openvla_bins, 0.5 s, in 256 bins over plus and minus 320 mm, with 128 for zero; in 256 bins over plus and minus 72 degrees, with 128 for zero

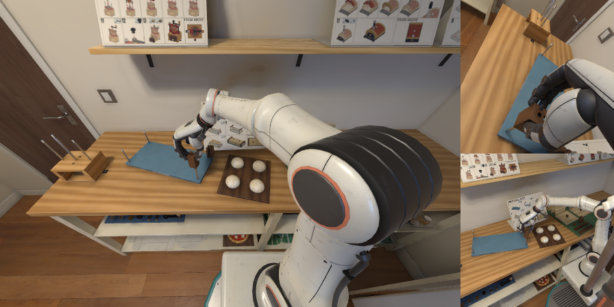R -173 11 686, 0 71 70, -96 -21 21, 30, tips 22 40 176, 34 91 178, 10 91 177, -15 61 80, -31 59 72. Base. Head 0 44. Camera 1563, 0 -72 -69

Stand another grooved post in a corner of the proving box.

128 132 133 128 128 128 28 128 128 128 128 128 128 128 128 128 128 128 128 128 128 128 128 128 128 128 128
